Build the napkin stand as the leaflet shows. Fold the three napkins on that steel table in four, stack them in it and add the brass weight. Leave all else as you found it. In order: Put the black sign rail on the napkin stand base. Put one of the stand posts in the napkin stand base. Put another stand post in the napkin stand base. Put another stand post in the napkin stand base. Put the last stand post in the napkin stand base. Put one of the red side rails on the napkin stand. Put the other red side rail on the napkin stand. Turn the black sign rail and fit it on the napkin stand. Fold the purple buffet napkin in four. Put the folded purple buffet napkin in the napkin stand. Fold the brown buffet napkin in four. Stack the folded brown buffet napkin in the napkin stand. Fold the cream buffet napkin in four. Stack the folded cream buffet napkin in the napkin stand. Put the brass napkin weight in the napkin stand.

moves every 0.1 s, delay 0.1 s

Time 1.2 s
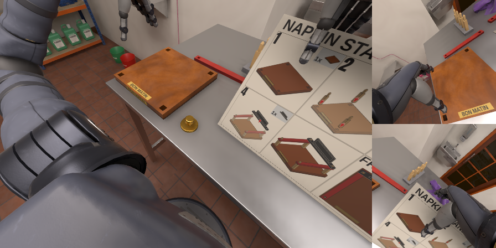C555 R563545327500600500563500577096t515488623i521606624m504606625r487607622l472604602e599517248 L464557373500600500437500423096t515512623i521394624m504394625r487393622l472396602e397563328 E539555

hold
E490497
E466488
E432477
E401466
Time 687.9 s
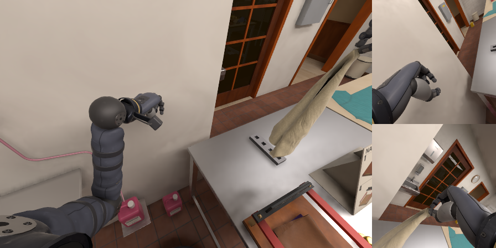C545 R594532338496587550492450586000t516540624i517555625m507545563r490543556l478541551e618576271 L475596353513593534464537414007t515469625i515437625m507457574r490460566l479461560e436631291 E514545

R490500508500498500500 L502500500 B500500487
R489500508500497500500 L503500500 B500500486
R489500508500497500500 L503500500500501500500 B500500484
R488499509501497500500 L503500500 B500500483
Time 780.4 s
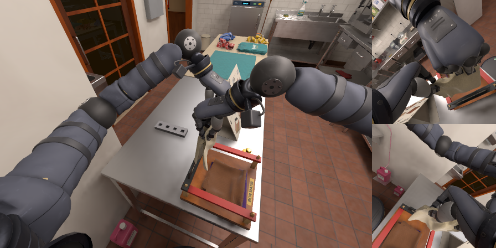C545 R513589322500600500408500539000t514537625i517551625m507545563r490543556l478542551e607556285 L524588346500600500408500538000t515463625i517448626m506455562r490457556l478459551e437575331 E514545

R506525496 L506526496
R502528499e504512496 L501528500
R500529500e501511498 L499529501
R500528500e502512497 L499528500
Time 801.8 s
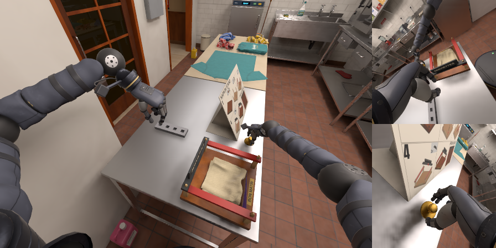C545 R590670386500600500521500598047t515516625i524578625m506578625r490540566l479539559e590592288 L472598349500600500401500517008t515470624i515437625m506456574r490460566l479461560e388568310 E514545

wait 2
Rt500506500i500495500m500495500
hold
Rm500495500
Rt500505500i500496500m500495500
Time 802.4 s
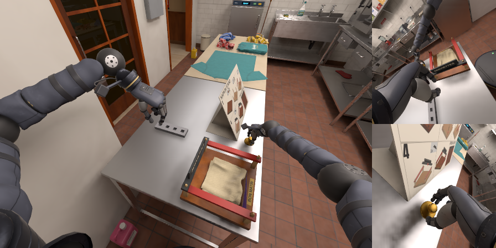C545 R590670386500600500521500598040t515520625i524574625m506574625r490540566l479539559e590592288 L472598349500600500401500517008t515470624i515437625m506456574r490460566l479461560e388568310 E514545

Rt500505500i500496500m500495500
Rt500505500i500496500m500495500
Rt500505500i500496500m500495500
Rt500505500i500496500m500495500
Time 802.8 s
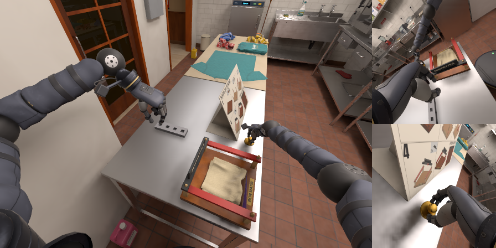C545 R590670386500600500521500598029t515525625i524569625m506568625r490540566l479539559e590592288 L472598349500600500401500517008t515470624i515437625m506456574r490460566l479461560e388568310 E514545

Rt500505500i500496500m500495500
Rt500501500i500495500m501500500
Rt501507498i500498499m500497498r500500499
Rt502515495i499495498m500493497r500500497l500500498
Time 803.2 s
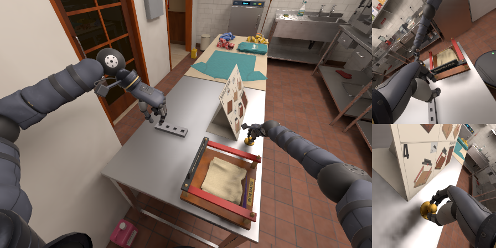C545 R590670387500600500521500598023t515528625i524566626m506565626r490540566l479539559e590592288 L472598349500600500401500517008t515470624i515437625m506456574r490460566l479461560e388568310 E514545

Rt502516495l501500497
Rt501514496i499494499r500500497
Rr500500497l501501497
Ri499493498r500500497
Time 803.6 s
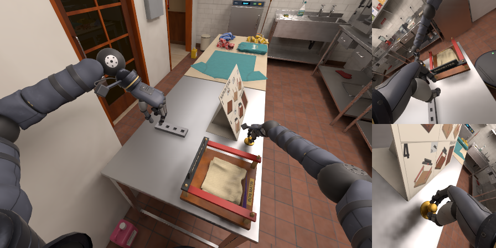C545 R590671386500600500521500598021t515530624i524566625m506565625r490540563l479539557e590592288 L472598349500600500401500517008t515470624i515437625m506456574r490460566l479461560e388568310 E514545

Rr500500497l500500498
Rr500501497l500500498
hold
Rr500501498l500501498
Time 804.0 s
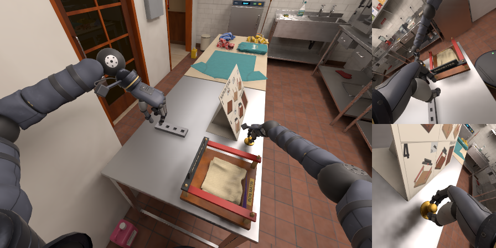C545 R590671386500600500521500598020t515530624i524566625m506565625r490540559l479540554e590592288 L472598349500600500401500517008t515470624i515437625m506456574r490460566l479461560e388568310 E514545

hold
R500498500r500501498l500501498
R500496500
R500493500
R500489500t501516495i499493498m499492497r499501499l500501499
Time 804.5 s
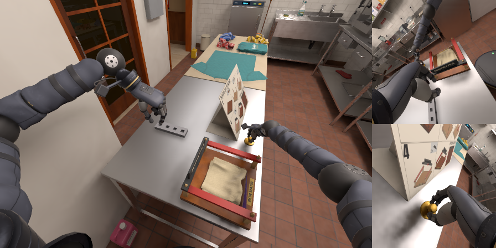C545 R590670386500600500521500598020t515530624i524566625m506565625r490542557l478541551e590592288 L471598349500600500401500517008t515470624i515437625m506456574r490460566l479461560e388568310 E514545

R500487500t502518495i499492498m499491497
R500486499t502519493i499491497m500490496
R499484499r500501500
R498481498e512488498
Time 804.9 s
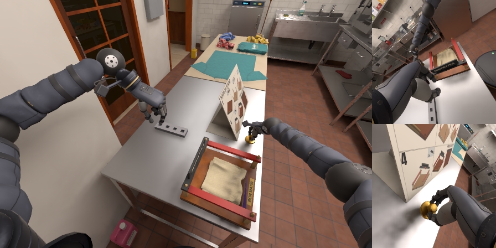C545 R590665386500600500521500598020t515530624i524566625m506564625r490542556l478542551e594590287 L471598349500600500401500517008t515470624i515437625m506456574r490460566l479461560e388568310 E514545

R497476497t502519494e515485497
R496472495e517484494
R495469493
R494468493500500500500
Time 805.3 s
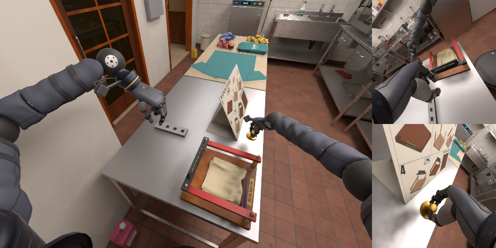C545 R589656385500600500521500598020t515530624i524566625m507564625r490543556l478542550e600584285 L471598349500600500401500517008t515470624i515437625m506456574r490460566l479461560e388568310 E514545

R494468493
R493469493
R491472490
R487476485
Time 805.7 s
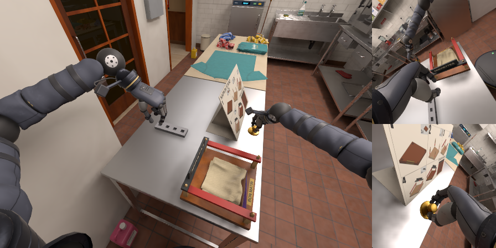C545 R587643382500600500522500598020t515530624i524566625m507564625r490543556l478542550e606578283 L471598349500600500401500517008t515470624i515437625m506456574r490460566l479461560e388568310 E514545

R484482481
R482489478e511493491
R480494476e509494493
R480496476
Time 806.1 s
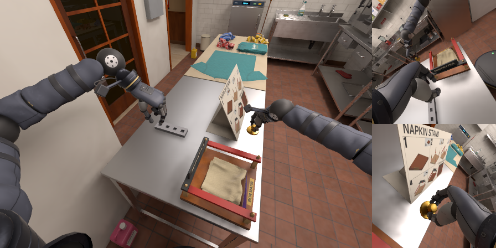C545 R580635375500600500522500598020t515530624i524566625m507564625r490543556l478542550e611575279 L471598349500600500401500517008t515470624i515437625m506456574r490460566l479461560e388568310 E514545

R480496476
R480496476
R479496475
R479496475
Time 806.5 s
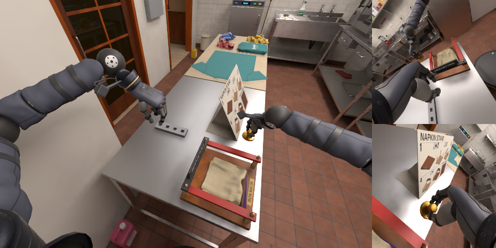C545 R571634364500600500522500598020t515530624i524566625m507564625r490543556l478542550e614575275 L471599349500600500401500517008t515470624i515437625m506456574r490460566l479461560e388568310 E514545

R480496476
R480497476e502499498
R480498476e501499499
R480499475e501500499
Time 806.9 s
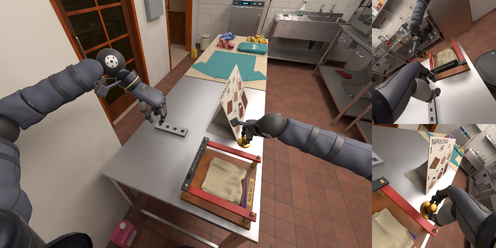C545 R562633354500600500522500598020t515530624i524566625m507564625r490543556l478542550e616575274 L471599349500600500401500517008t515470624i515437625m506456574r490460566l479461560e388568310 E514545

R481501474
R482503474
R482504475
R481504475
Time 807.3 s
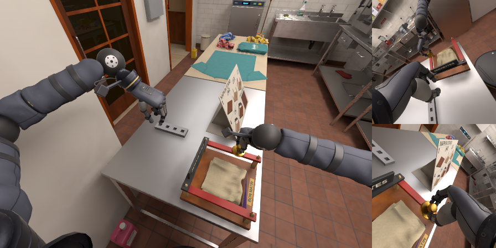C545 R554633343500600500522500598020t515530624i524566625m507564625r490543556l478542550e616576273 L471598349500600500401500517008t515470624i515437625m506456574r490460566l479461560e388568310 E514545

R481503475
R481503475e495505504
R482507477e494505505
R485512480
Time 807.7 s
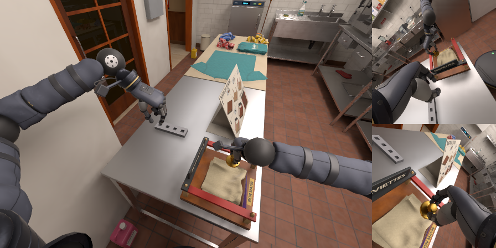C545 R546635332500600500522500598020t515530624i524566625m507564625r490543556l478542550e614579274 L471598349500600500401500517008t515470624i515437625m506456574r490460566l479461560e388568310 E514545

R489516485
R494519491
R498521496
R499522498
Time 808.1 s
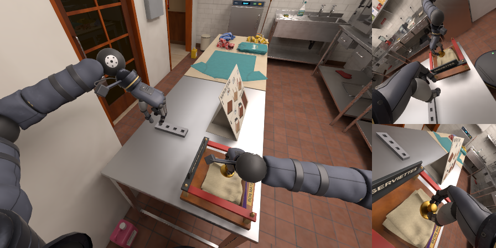C545 R541642326500600500521500598020t515530624i524566625m507564625r490543556l478542550e612584275 L472598349500600500401500517008t515470624i515437625m506456574r490460566l479461560e388568310 E514545

R500522499
R500520499e496508499
R500517499e496506500
R500512500e498505499
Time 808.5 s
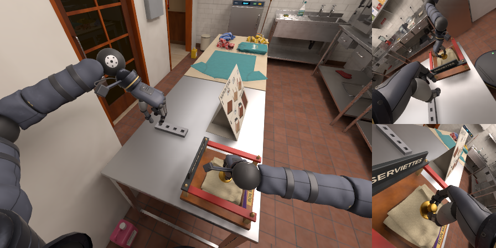C545 R540652325500600500522500598020t515530624i524566625m507564625r490543556l478542550e611589274 L472598349500600500401500517008t515470624i515437625m506456574r490460566l479461560e388568310 E514545

R500508499e499504499
R500506499t503519494i498491498m499490496e499503499
R500506500e498503500
R500507500e498503500
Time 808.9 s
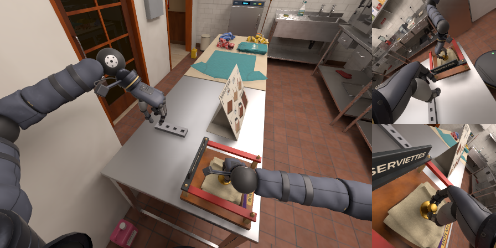C545 R540656325500600500521500598020t515530624i524566625m507564625r490543556l478542550e610591273 L471598349500600500401500517008t515470624i515437625m506456574r490460566l479461560e388568310 E514545

R499506500
R500504500
R500502500
hold
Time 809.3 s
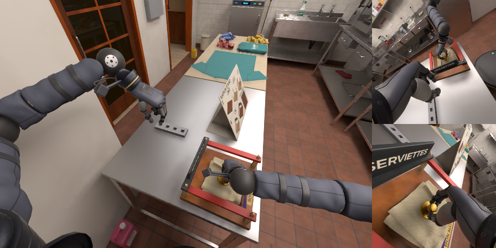C545 R540659325500600500521500598020t516530624i524566625m506564625r490543556l478542550e609592273 L471598349500600500401500517008t515470624i515437625m506457574r490460566l479461560e388568310 E514545

hold
hold
R500500499
R500501499
hold
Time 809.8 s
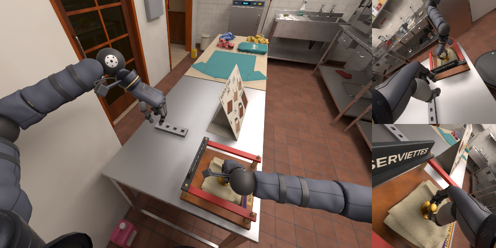C545 R540660325500600500521500598020t516530624i524566625m506564625r490543556l478542550e609592273 L472598349500600500401500517008t515470624i515437625m506456574r490460566l479461560e388568310 E514545

R500500500t501518494i498490497
R500500500
hold
hold
R500500500t500514496i499492498m500493497
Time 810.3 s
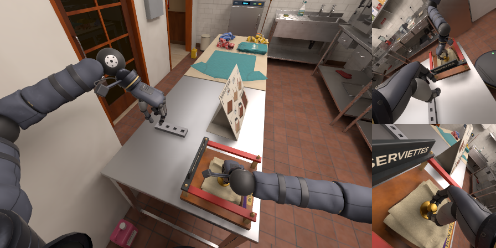C545 R540660325500600500521500598020t516530624i523566625m506564625r490543556l478542550e609593273 L472598349500600500401500517008t515470624i515437625m506456574r490460566l479461560e388568310 E514545

Rt500505499i500497499m500498499
Rt500499500i500501500m500501500
Rt500498500i500502500m500502500
Rt500497500i500504500m500503500
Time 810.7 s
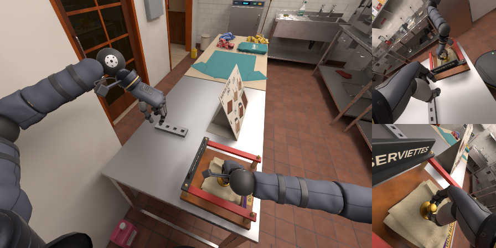C545 R540660325500600500521500598022t515529624i523567625m506565625r490543556l478542550e609593273 L472598349500600500401500517008t515470624i515437625m506456574r490460566l479461560e388568310 E514545

Rt500496500i500505500m500505500
Rt500488500i500512500m500512500r500498504l500498504
Rt500484500i500515500m500516500r500499504l500499503
Ri500510500r500498507l501498505
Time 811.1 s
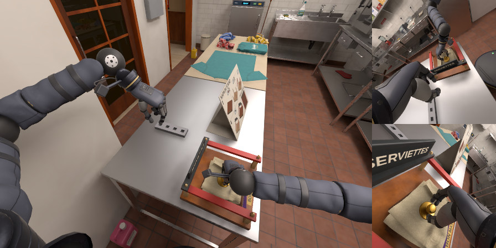C545 R540660325500600500521500598040t515521624i523576625m506574625r490542558l478541552e609593273 L472598349500600500401500517008t515470624i515437625m506456574r490460566l479461560e388568310 E514545

Rt500492500i500505500r500500504l501499502
Rr500500503l500500502
Rr500500502l500500502
Rr500500502
Rr500500502
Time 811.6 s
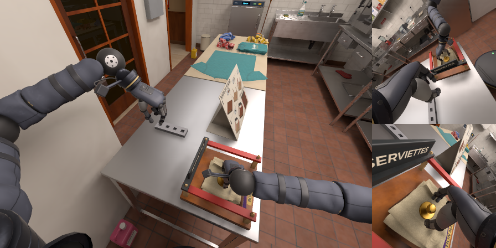C545 R540660325500600500521500598059t515510624i524584625m506584625r490541564l478540557e609593273 L472598349500600500401500517008t515470624i515437625m506456574r490460566l479461560e388568310 E514545

Rr500500502l500500502
Rr500499501
R500499500r500499501l501500501
Rl501500501
hold
R500498499
R500495499
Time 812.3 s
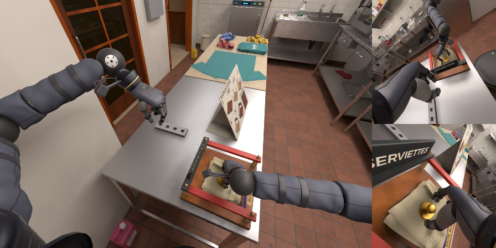C545 R540660325500600500521500598059t515509624i524584625m506584625r490540566l479540559e609593273 L472598349500600500401500517008t515470624i515437625m506456574r490460566l479461560e388568310 E514545

R500490500
R500487500
R500485500
R500484500
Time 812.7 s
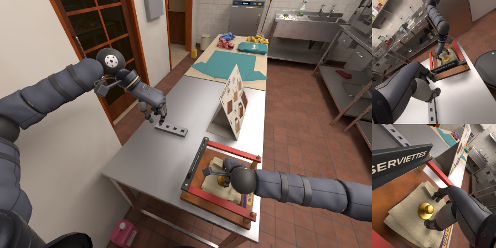C545 R540656325500600500521500598059t515509624i524584625m506584625r490540566l479540559e610591273 L472598349500600500401500517008t515470624i515437625m506456574r490460566l479461560e388568310 E514545

R502479499500499500500e505487502
R503474498e507484501
R504469497500498500500e509482499
R505466496500497500500e510480498
